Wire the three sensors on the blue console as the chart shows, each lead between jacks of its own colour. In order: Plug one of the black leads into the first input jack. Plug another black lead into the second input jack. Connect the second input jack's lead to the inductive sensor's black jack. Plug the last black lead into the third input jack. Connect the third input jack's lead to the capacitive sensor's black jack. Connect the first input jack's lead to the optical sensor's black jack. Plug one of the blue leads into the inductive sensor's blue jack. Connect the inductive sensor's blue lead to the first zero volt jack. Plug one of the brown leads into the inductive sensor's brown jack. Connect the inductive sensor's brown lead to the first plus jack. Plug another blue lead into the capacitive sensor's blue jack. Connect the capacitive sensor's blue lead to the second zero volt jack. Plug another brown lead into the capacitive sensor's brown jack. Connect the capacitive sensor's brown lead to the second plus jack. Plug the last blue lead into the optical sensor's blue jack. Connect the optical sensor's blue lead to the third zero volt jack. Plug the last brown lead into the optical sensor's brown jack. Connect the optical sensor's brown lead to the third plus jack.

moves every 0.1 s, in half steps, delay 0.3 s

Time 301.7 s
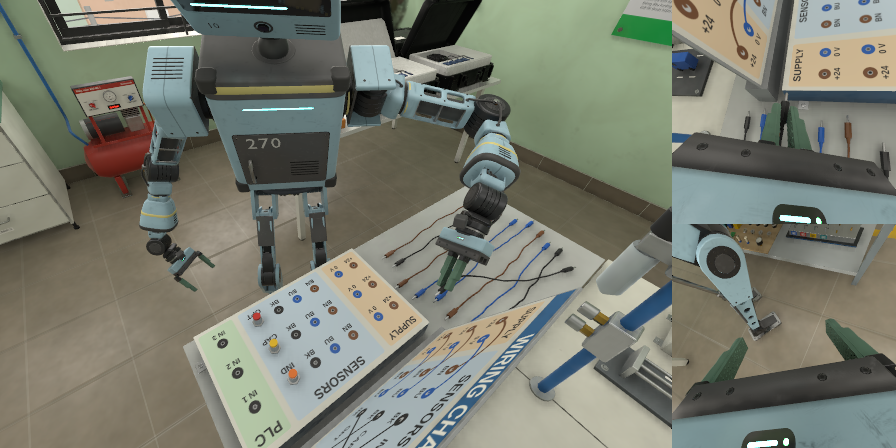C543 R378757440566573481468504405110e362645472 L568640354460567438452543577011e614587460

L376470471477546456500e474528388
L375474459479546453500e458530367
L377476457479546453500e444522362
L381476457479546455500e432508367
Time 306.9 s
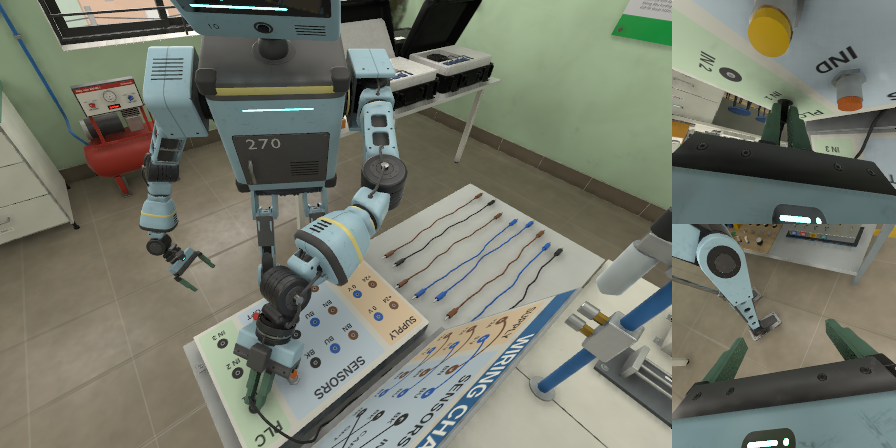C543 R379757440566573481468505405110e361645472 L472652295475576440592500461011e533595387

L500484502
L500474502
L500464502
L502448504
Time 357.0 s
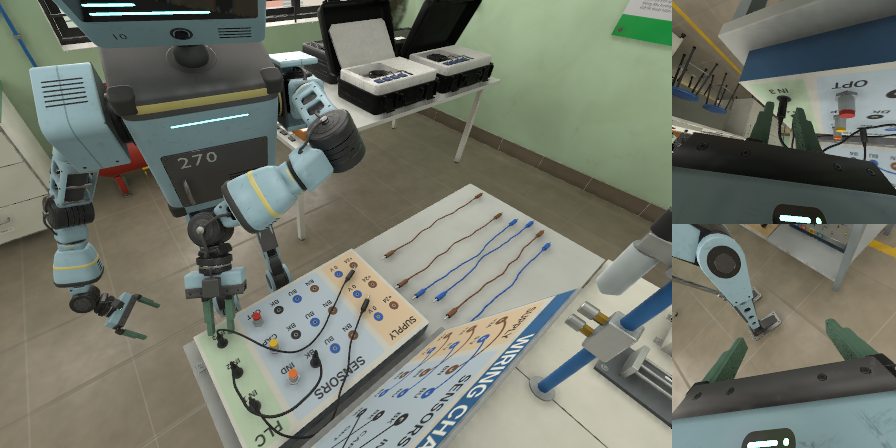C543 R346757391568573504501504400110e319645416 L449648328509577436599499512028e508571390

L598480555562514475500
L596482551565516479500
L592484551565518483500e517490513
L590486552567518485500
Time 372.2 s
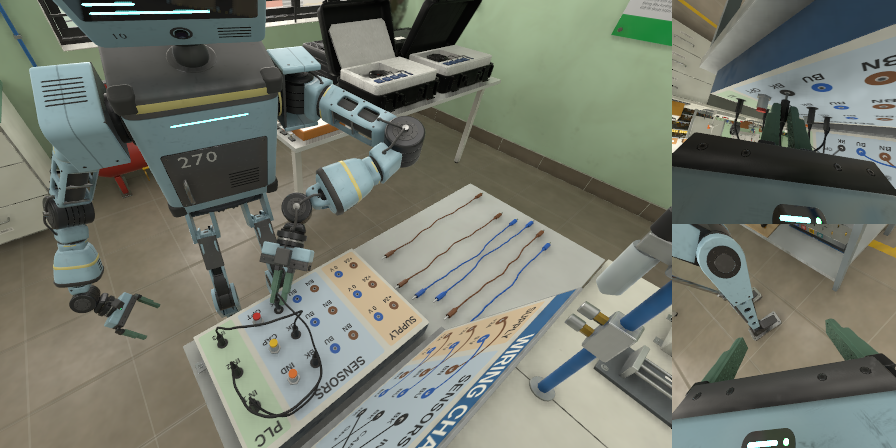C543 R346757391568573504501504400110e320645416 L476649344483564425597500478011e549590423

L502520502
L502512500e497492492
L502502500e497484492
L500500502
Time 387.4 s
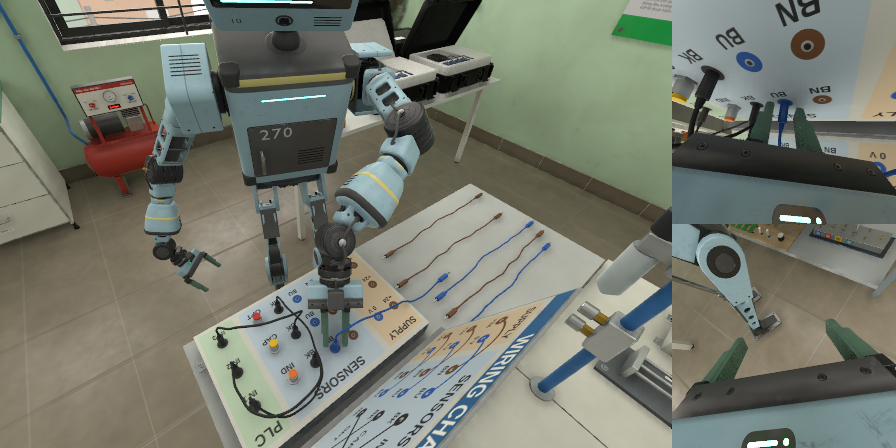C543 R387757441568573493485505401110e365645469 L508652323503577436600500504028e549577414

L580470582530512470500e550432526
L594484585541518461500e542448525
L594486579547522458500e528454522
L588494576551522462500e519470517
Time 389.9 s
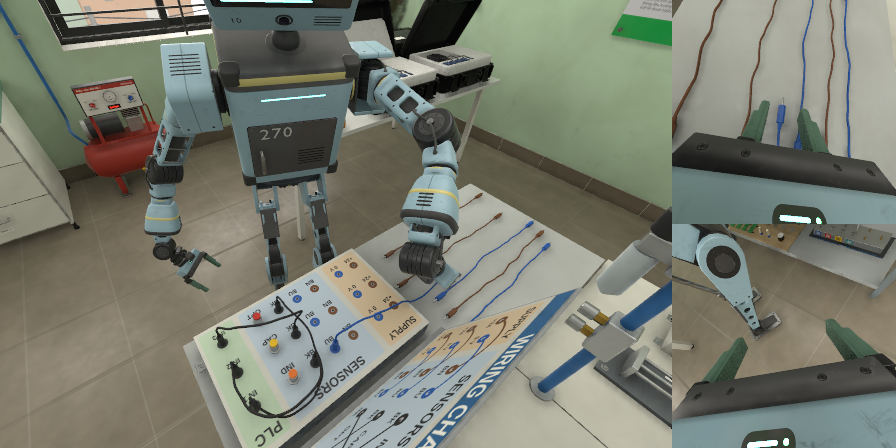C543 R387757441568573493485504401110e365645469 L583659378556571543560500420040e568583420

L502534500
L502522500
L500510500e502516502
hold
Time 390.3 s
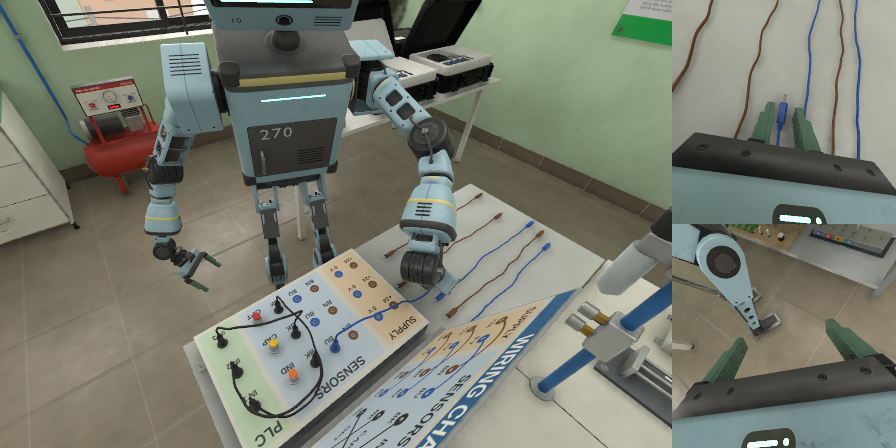C543 R387757441568573493485505401110e365645469 L584666379555571545564500423026e566588420

hold
hold
L500506502500500500474
hold
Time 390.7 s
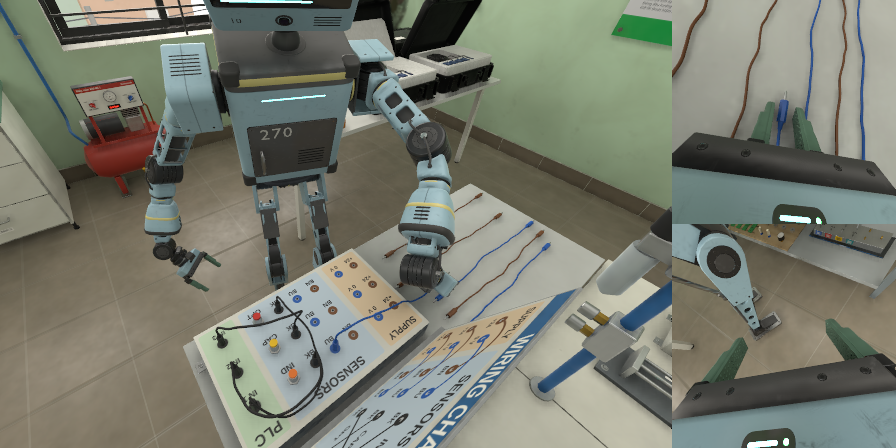C543 R387757441568573493485504401110e365645469 L584668378555570545564499423026e565592420

hold
hold
hold
hold
L502482500
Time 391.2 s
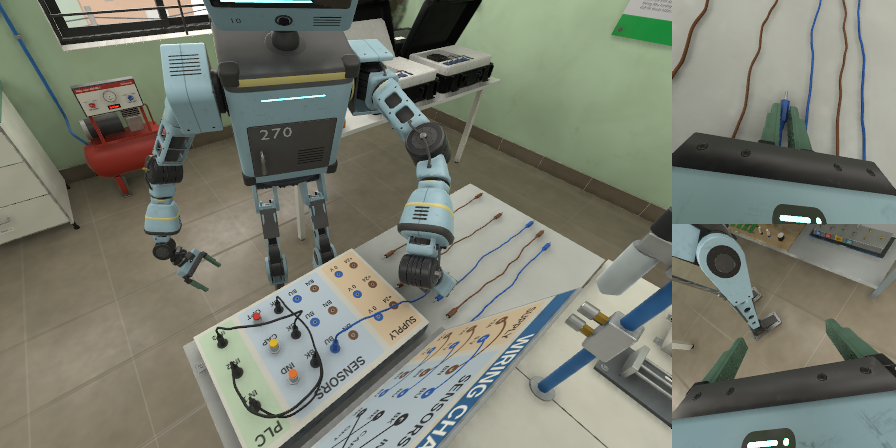C543 R387757441568573493485505401110e365645469 L584668379555570545564499423011e565592420

L500458498496498502500
L491436491480496501500
L475432486462492503500
L460438479446488508500
L452454475441486510500e553436534
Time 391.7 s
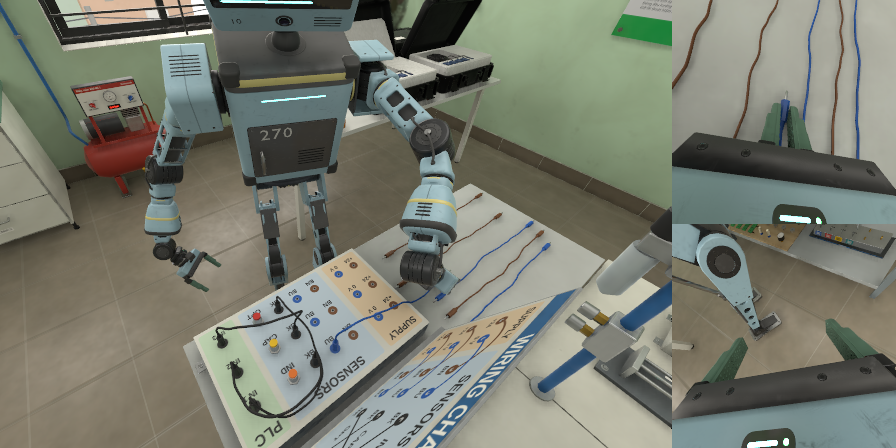C543 R387757440568573493485504401110e365645469 L584662378554572543564498423011e571584422

L446466472439484514500
L444472468439482518500
L443476466441482522500
L444482468444482524500
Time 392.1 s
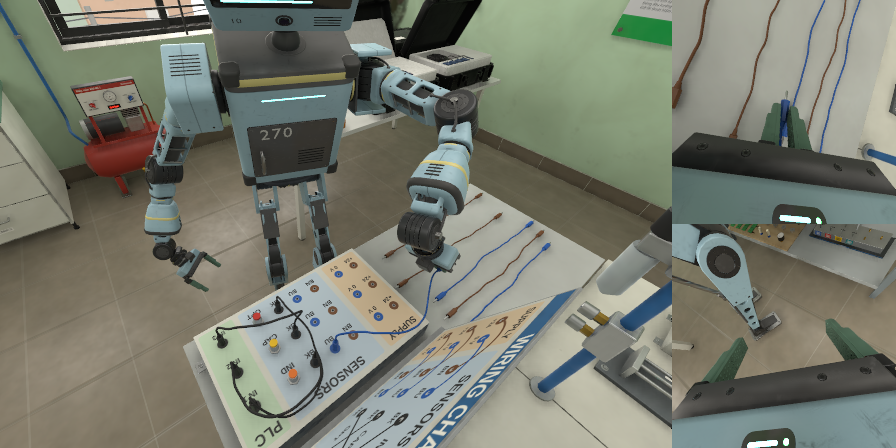C543 R387757441568573493485504401110e365645470 L575650373548587515571472435010e582571429

L443484466444482528500
L443486464446482532500e526504524
L441488462448482534500
L437488460451482538500
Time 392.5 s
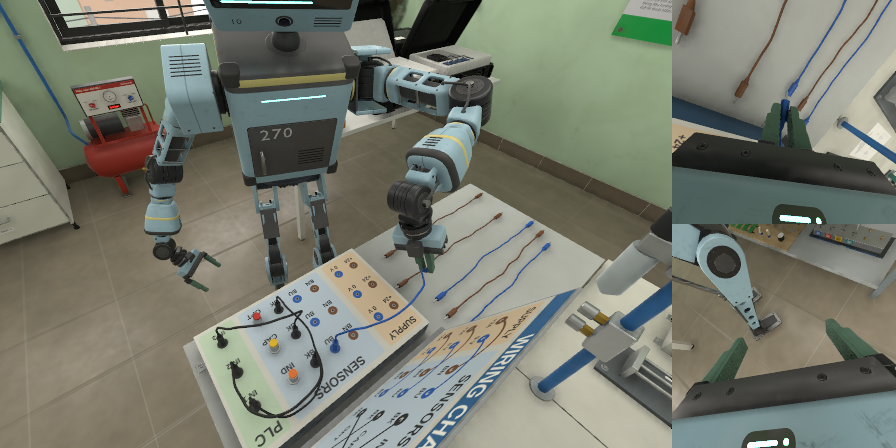C543 R387757441568573493485504401110e365645470 L562645366532592480584462461011e590569436

L433492457451484542500
L430494453455486543500
L428500447463490537500e489548489
L432506441474494528500e472542474
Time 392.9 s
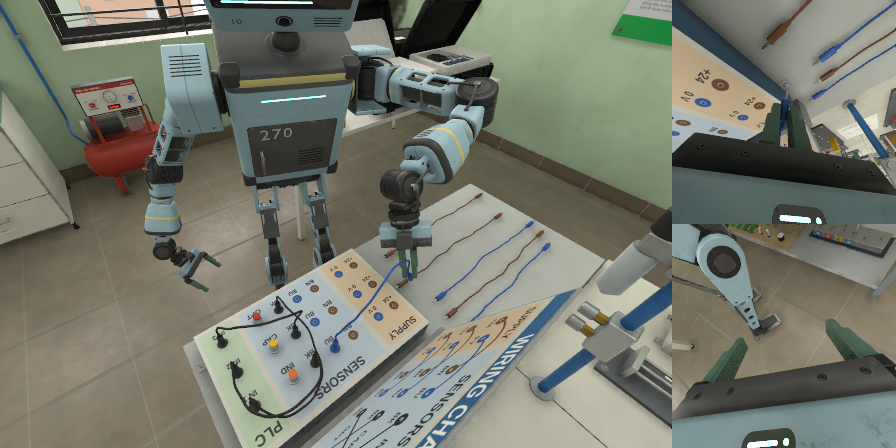C543 R387757441568573493485504401110e365645470 L549642358513585449596477486011e594574439

L454514445487496515500e466532468
L479522455494498504500e470522474
L496516474
hold
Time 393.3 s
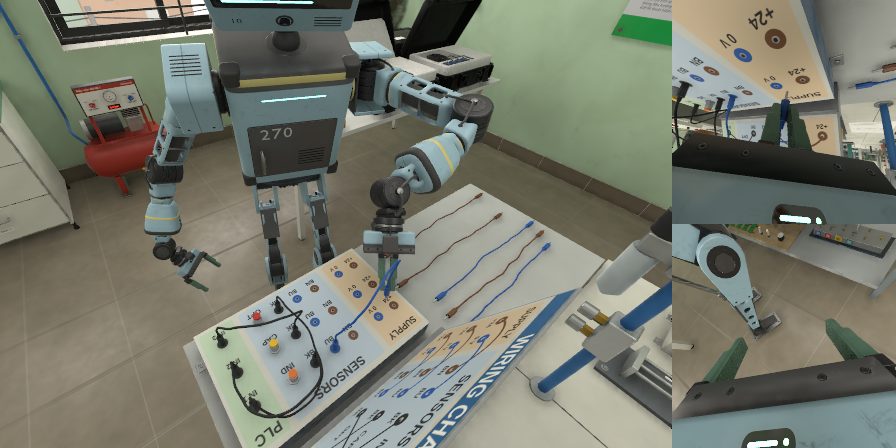C543 R387756441568573493485504401110e365645469 L536641348498572431600498495011e591581436

L500502500
hold
hold
L502512500
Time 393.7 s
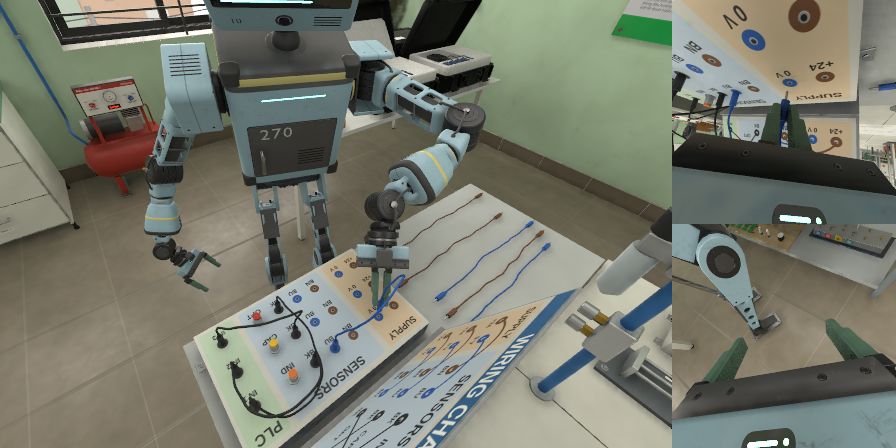C543 R387757441568573493485504401110e365645469 L533644342497570429600500496011e587584433

L504522502
L502522502
L502516500
hold
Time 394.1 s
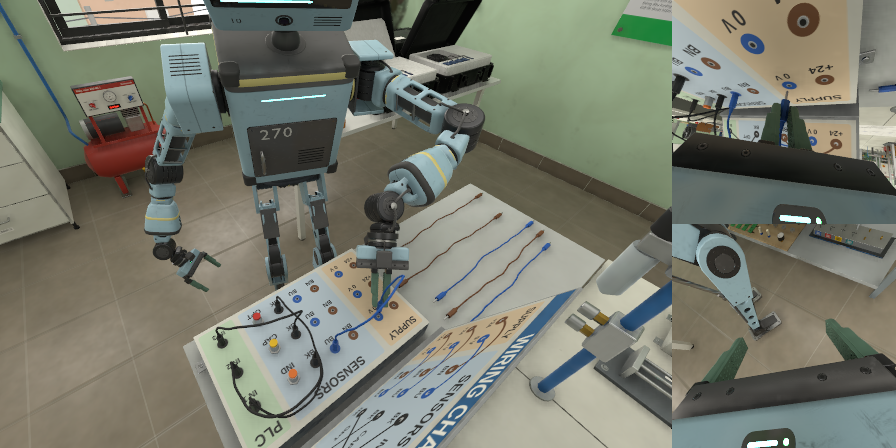C543 R387757441568573493485504401110e365645469 L533646342497571429600499496011e587585433

hold
hold
L500512502
L500522502
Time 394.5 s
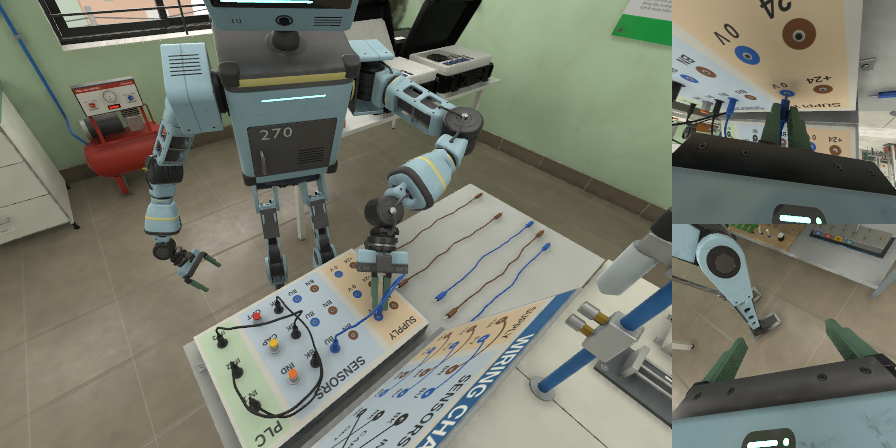C543 R387757441568573493485504401110e365645469 L533648342498570429600499496011e587587433

L500530502
L500530502
L500532500
hold
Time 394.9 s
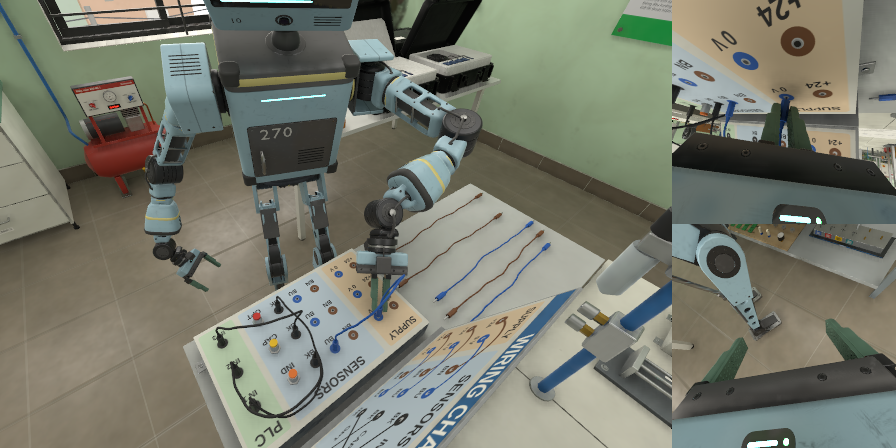C543 R387757441568573493485504401110e365645469 L533650342497570428600499496011e587588433

L500522500
L500510502
L500508502
hold
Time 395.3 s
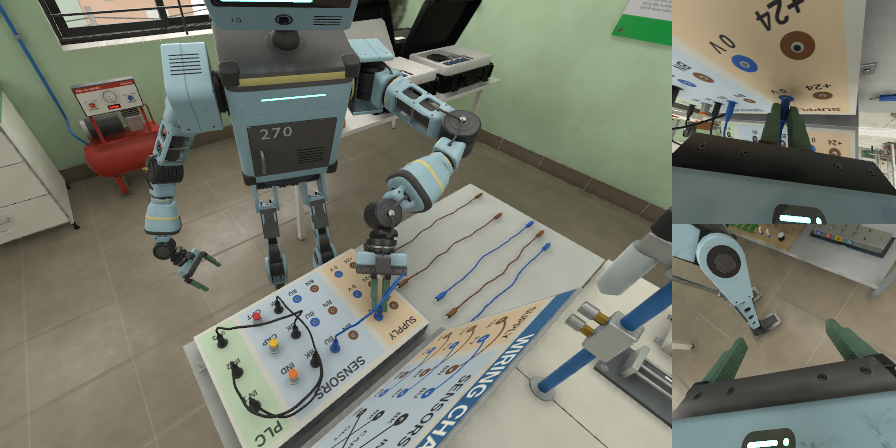C543 R387757441568573493485504401110e365645469 L533650341498569427600499496011e587590433

hold
L498516502
L498526502
L500530502e494508496
L500532502
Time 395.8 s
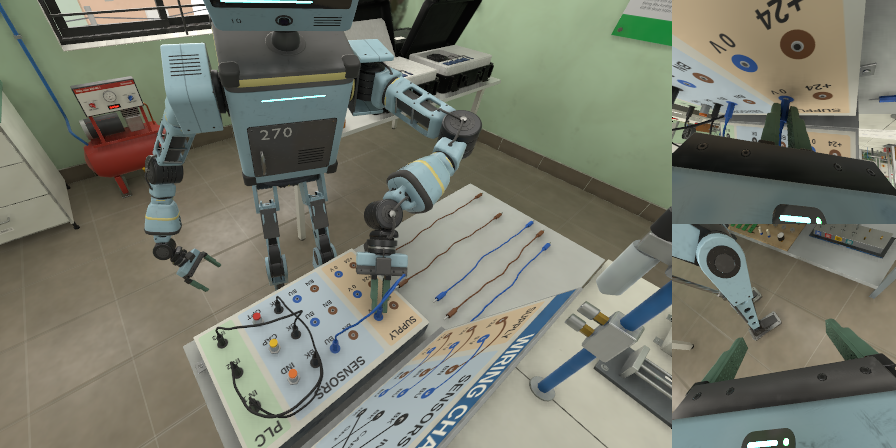C543 R387757441568573493485504401110e365645469 L533651341497570428600499496011e587589433

L500534502
L500532502
L500518502
L500504502
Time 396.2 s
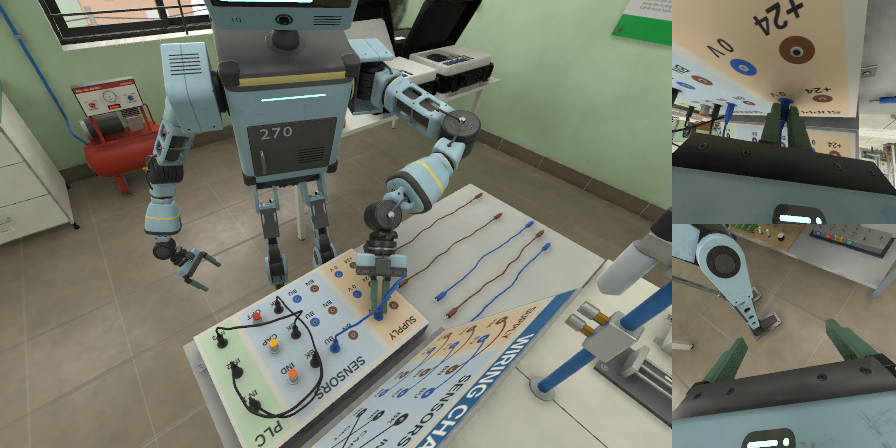C543 R387756441568573493485504401110e365645469 L533651341498569427600499496011e586590433

L500500502
hold
hold
hold
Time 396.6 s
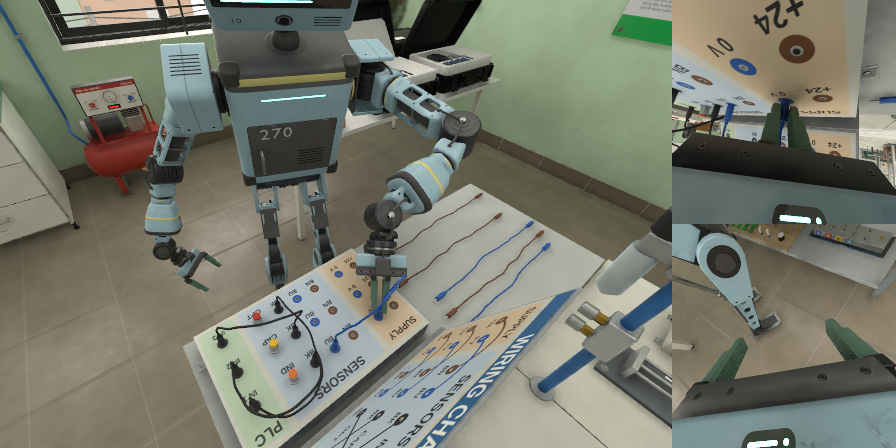C543 R387757441568573493485505401110e365645469 L533651341497570428600499496011e587589433

hold
hold
L498500504502500500517
hold
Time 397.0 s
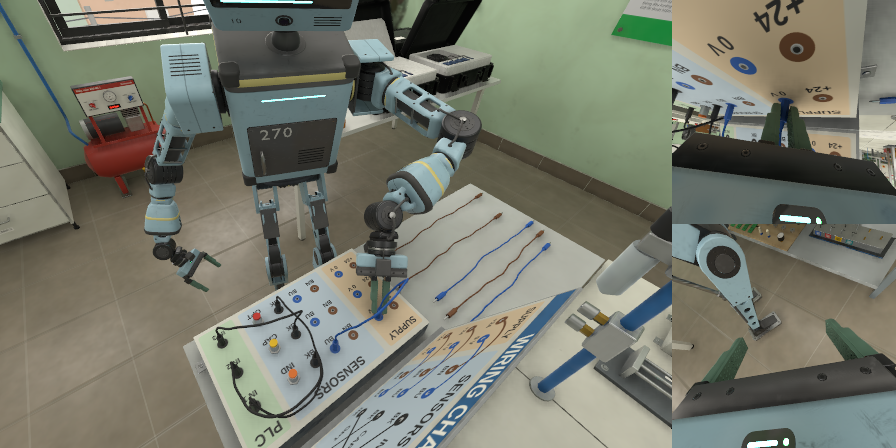C543 R387757440568573493485504401110e365645469 L533651341497570429600499496011e586589433

L500498502
hold
hold
L501488512
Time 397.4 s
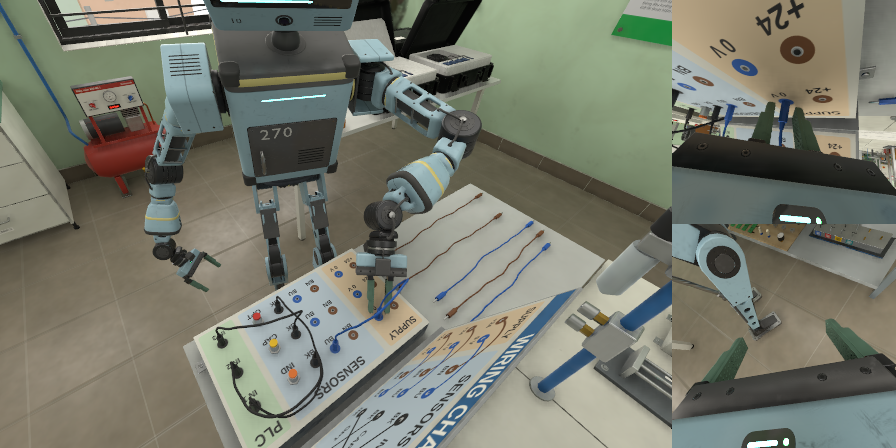C543 R387756441568573493485504401110e365645469 L533651342497571429600499496028e586589433

L502472530
L511462541501494510500
L522462549502484526512e545486543
L527468546505474540500e548494551
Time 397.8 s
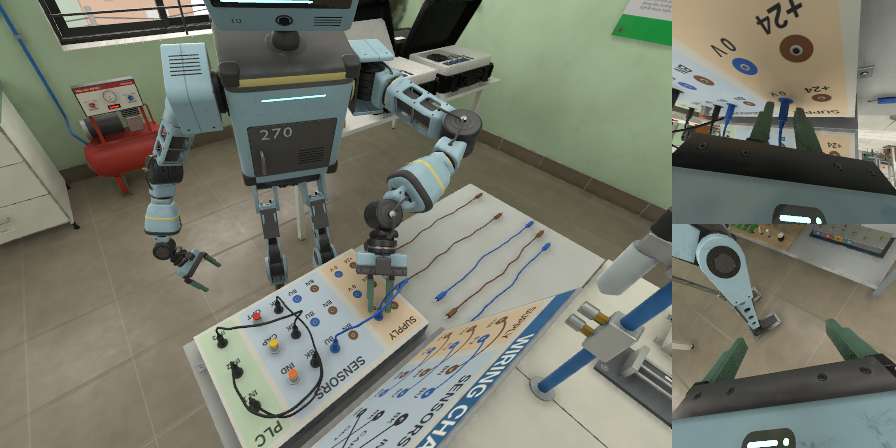C543 R387757440568573493485505401110e365645469 L533650343497571429600499496028e587588434

L527478538508468550500e542508553
L526484530508464554500e538514553
L526488528510462555500e532514550
L526490526514462555500
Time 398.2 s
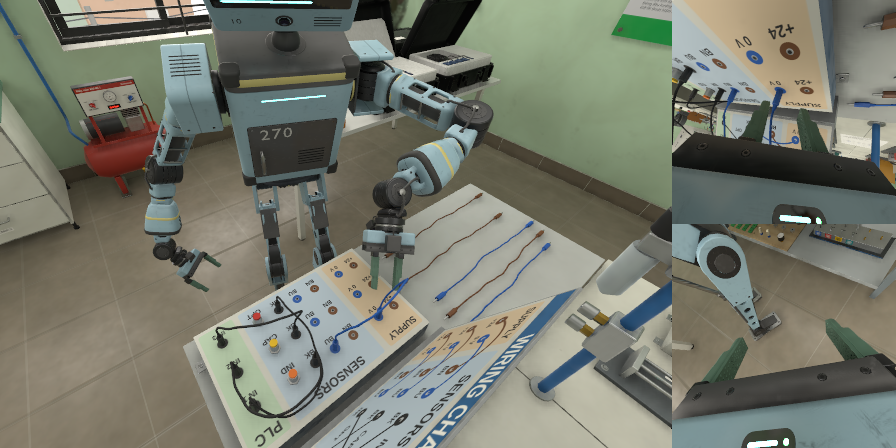C543 R387757441568573493485504401110e365645469 L538642353492571430597521510040e598586445

L524490524514464553500
L524496524516464553500
L524496524516464553500
L524498524518464553500
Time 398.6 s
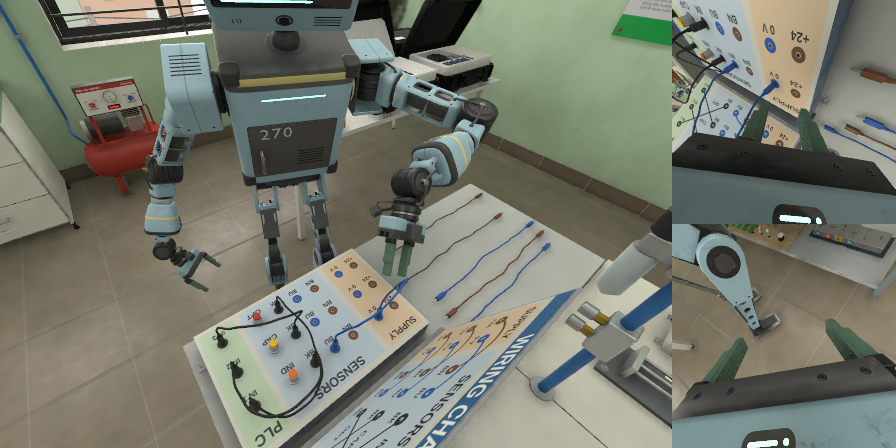C543 R387756441568573493485504401110e365645469 L543639359483572432578552535040e604588453

L524502524520464551500
L524504522522464551500e515500535
L522508522524464550500
L522512522526464550500
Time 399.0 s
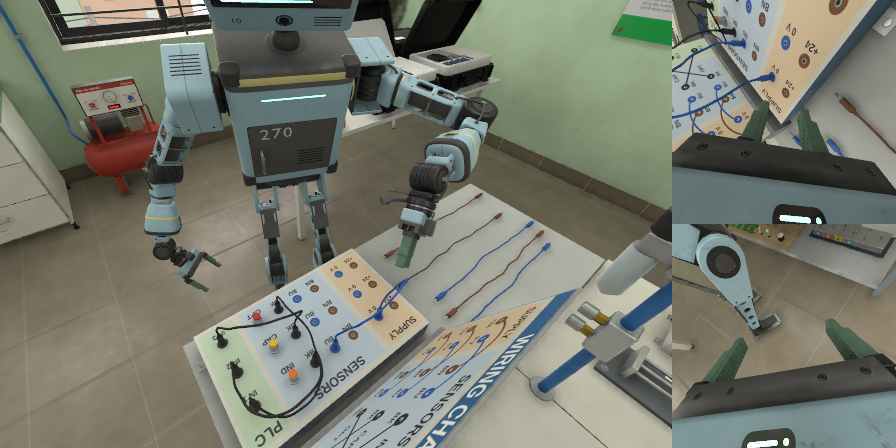C543 R387757441568573493485504401110e365645469 L549638365471570435533571562040e609592465

L522516524528466550500
L522520522530466548500
L520524521532466548500
L518528521532466548500
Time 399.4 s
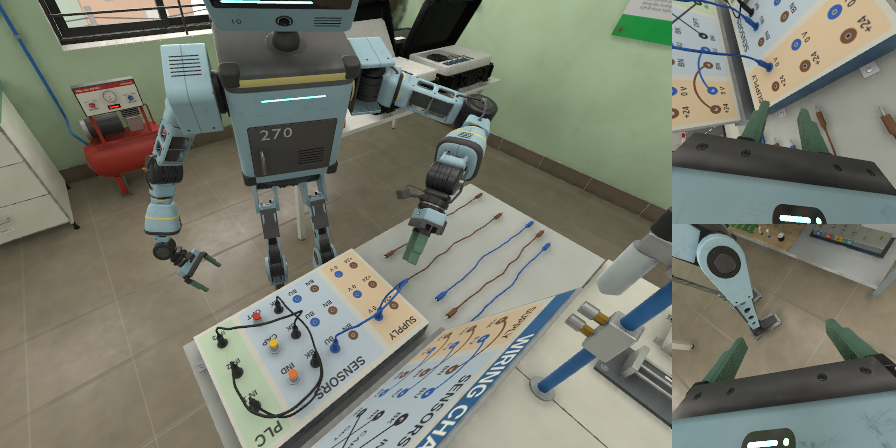C543 R387757441568573493485504401110e365645469 L554640370461569439488562578040e611593472

L517534519531466546500
L513540515533468542500
L509544511531472538500
L505546508522480526500
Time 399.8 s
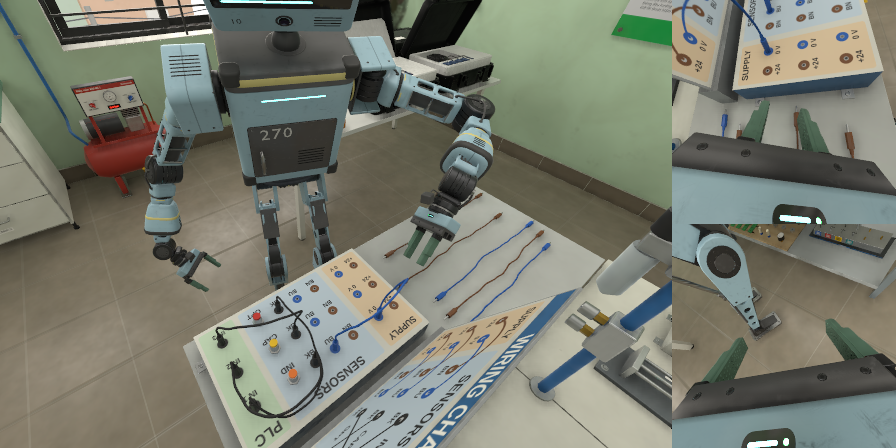C543 R387757441568573493485504401110e365645469 L558645374452567444454535581040e612595476

L502550504511490513500e494516494
L500534502
L500514500500500500500
hold
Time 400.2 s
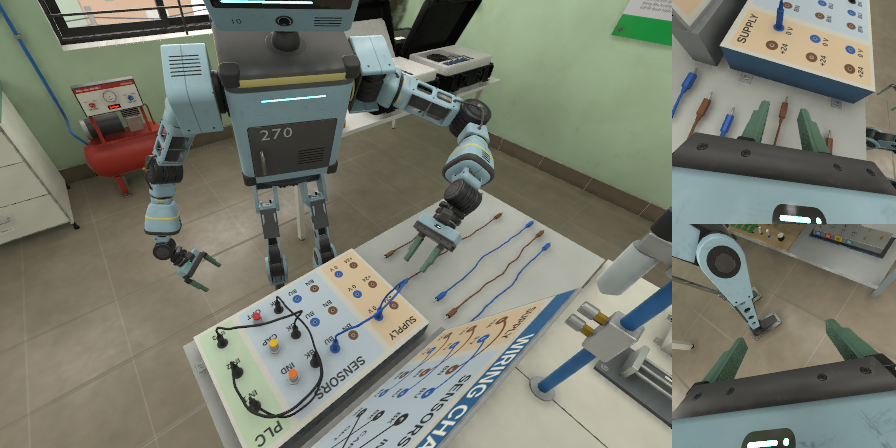C543 R387757441568573493485505401110e365645469 L560654377445565447432502573040e611599478

hold
L487508491500506500486
L477516484500512500500
L473526482500516500500
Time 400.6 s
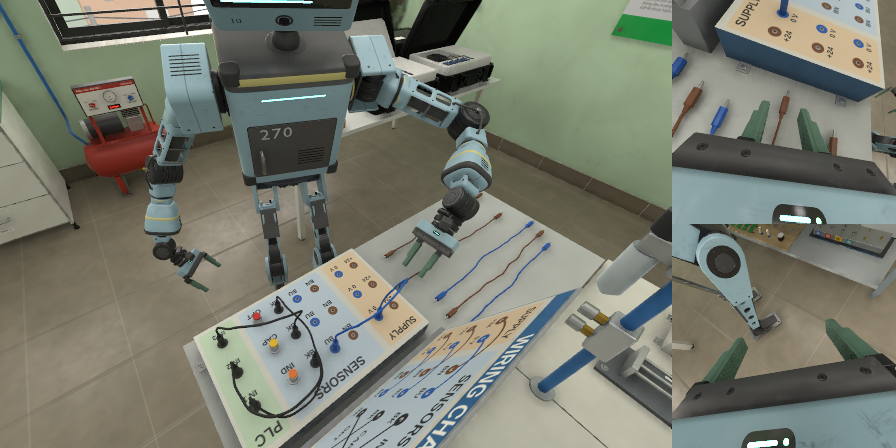C543 R387757441568573493485504401110e365645469 L560659377444564447431500573040e610600477

L477530484500514500500
L487532489
L496528496500502498500
L500520500
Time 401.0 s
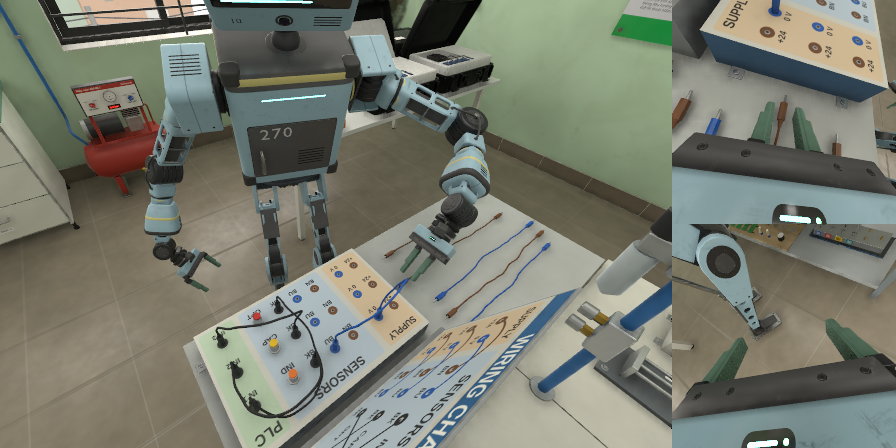C543 R387757441568573493485505401110e365645469 L556662374440564452437500578026e608604472

L500510500
L500508500500500500500
hold
L500508500502500500474
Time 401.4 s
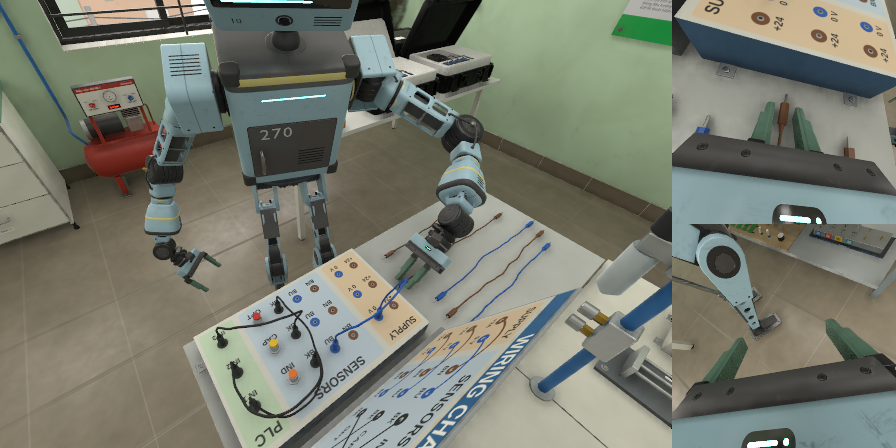C543 R387757441568573493485504401110e365645469 L554667373439565454440500580026e606607469

hold
hold
hold
hold
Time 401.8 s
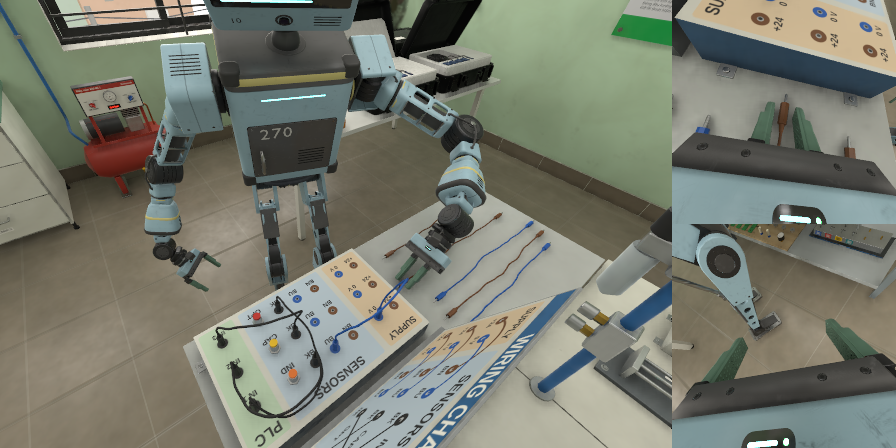C543 R387757441568573493485504401110e365645469 L555667373439564453440501580022e606608469

hold
hold
hold
L498484504
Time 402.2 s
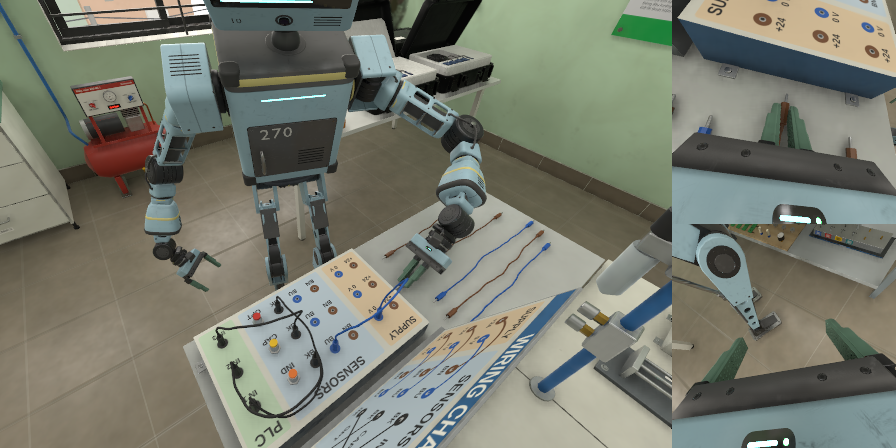C543 R387757441568573493485504401110e365645469 L555667372439564453439501580011e606608469

L496456502500502498500
L500430496485510485500
L498424494474520468500
L495426490469526458500e514448497
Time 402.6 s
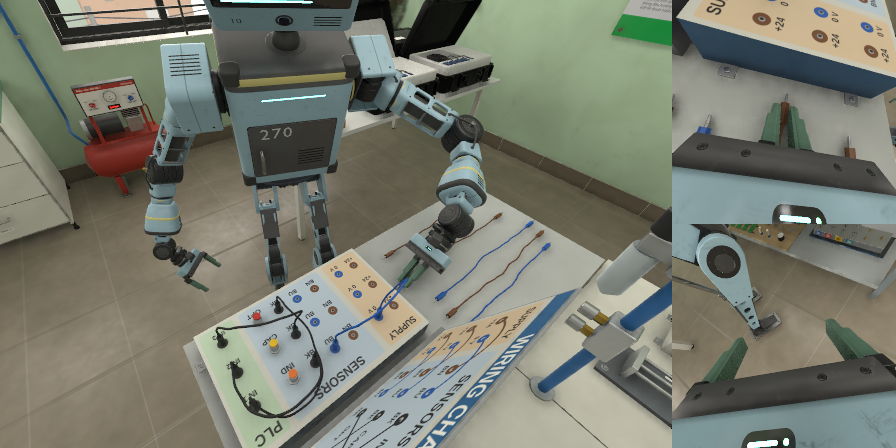C543 R387757441568573493485505401110e365645469 L554667373439565454440500580011e606607470

L489434487466530452500
L478450480468532450500
L468466472470532448500
L464478469472532448500
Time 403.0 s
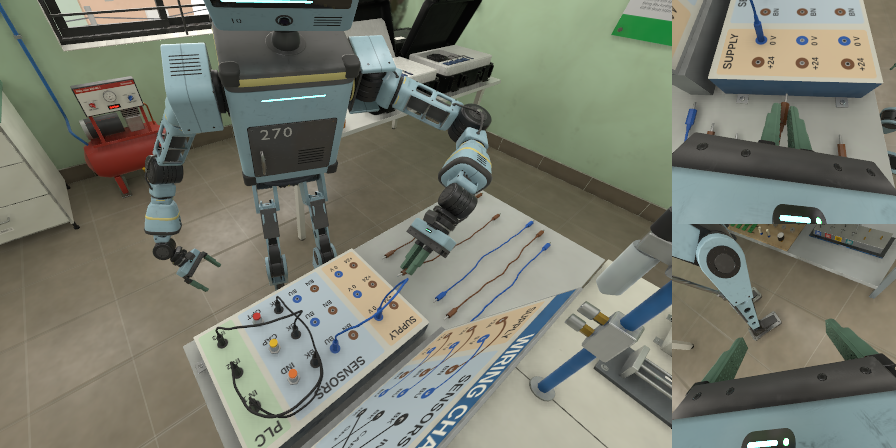C543 R387757441568573493485504401110e365645469 L554651372447568450453525585011e609598470

L460486469474534448500
L460494469478534447500
L460498469480534445500
L460498469482536445500e467482438
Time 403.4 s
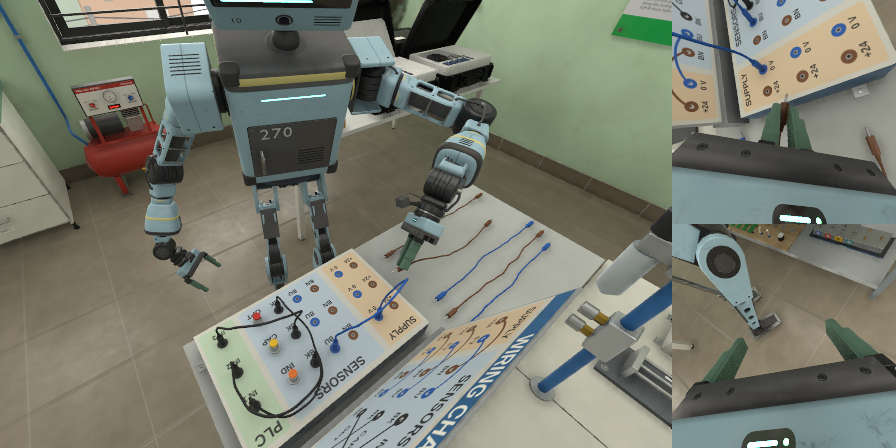C543 R387757441568573493485504401110e365645469 L547642365464574444495559581011e606592460

L460498469484536445500e463476436
L462498469488536445500
L460498469490536445500
L457498465494536444500
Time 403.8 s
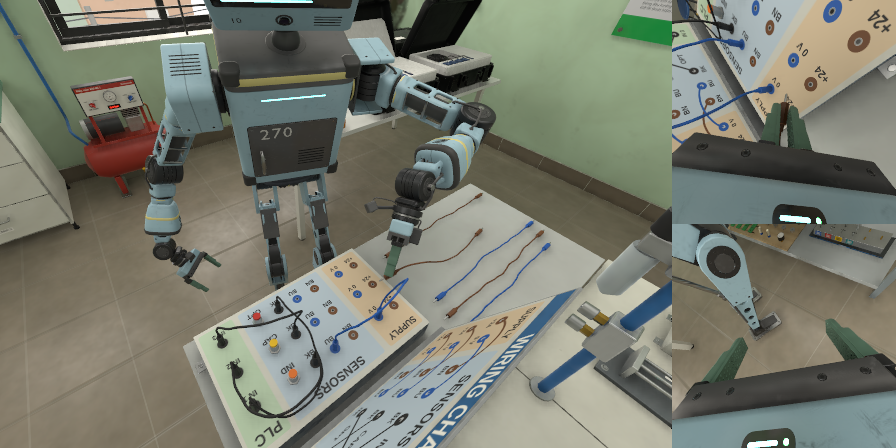C543 R387757441568573493485505401110e365645469 L538641358480577440541562567011e599589447

L457498463496536444500e433468433
L457498457498536442500e425464433
L456498449500534444500e415468436
L457504437503530454500e410480442
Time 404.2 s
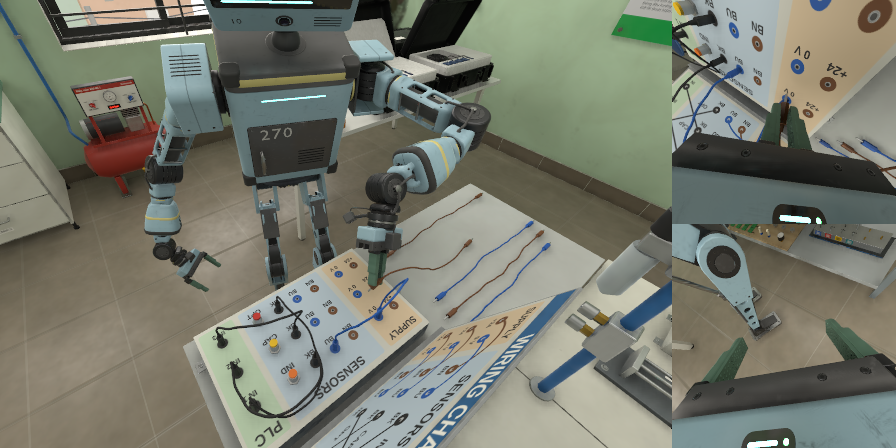C543 R387757441568573493485504401110e365645469 L528641351496578438579540546009e587583432

L465508428504522466500
L481518437503512480500
L497522452
L504516474
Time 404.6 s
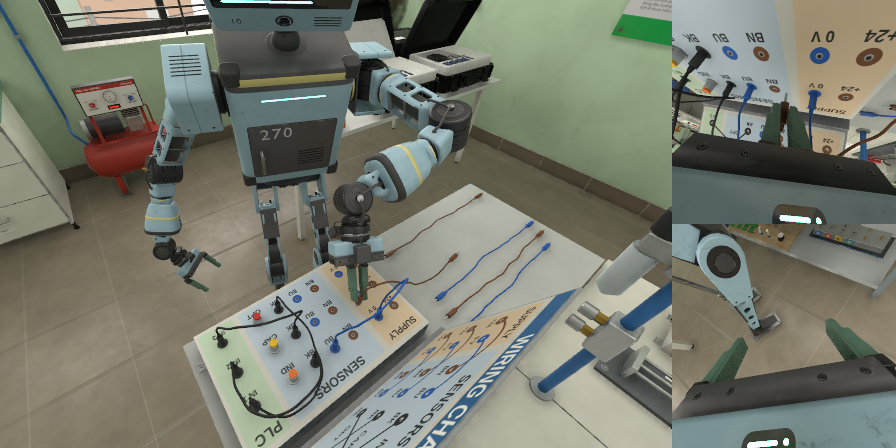C543 R387757441568573493485504401110e365645469 L520641341510577437596508526011e572579422

hold
hold
hold
hold
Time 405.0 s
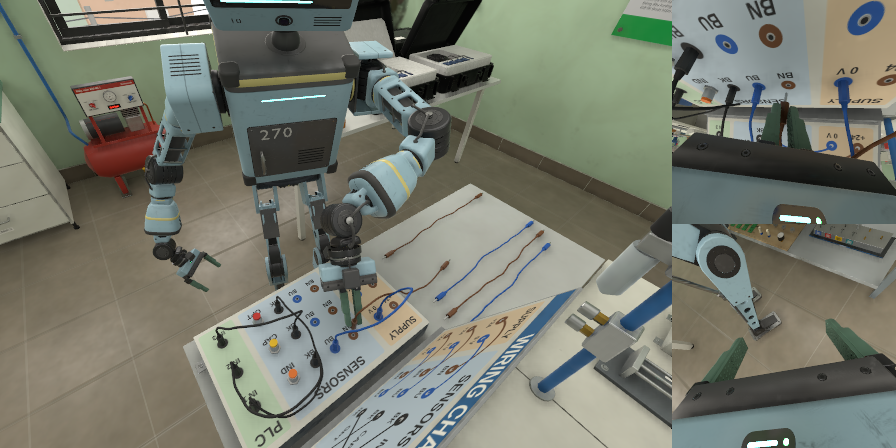C543 R387757441568573493485505401110e365645469 L518645330514577438598499521011e562581418

L502508498
L504514498
L502516500
L502516500
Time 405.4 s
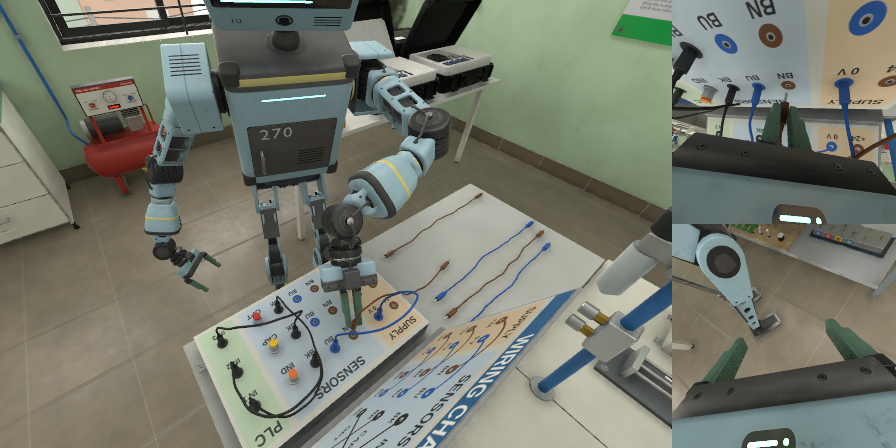C543 R387757441568573493485504401110e365645469 L518645330514577437598499521011e562581418

L500516500
L500514500
L500510500
hold
